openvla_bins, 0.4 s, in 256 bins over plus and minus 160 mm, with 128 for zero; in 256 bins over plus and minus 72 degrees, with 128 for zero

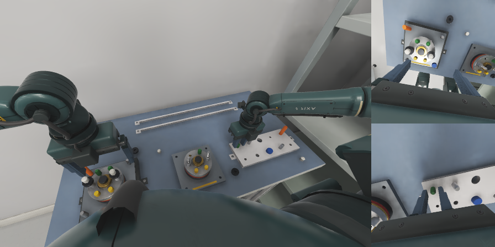R 216 81 591, 0 67 74, 95 -23 20, 26. L -198 102 369, 0 67 74, 95 -23 20, 107. Base. Camera 532, 0 -67 -74

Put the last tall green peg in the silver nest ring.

128 132 133 128 128 128 61 128 128 128 128 128 128 248 128 128 128
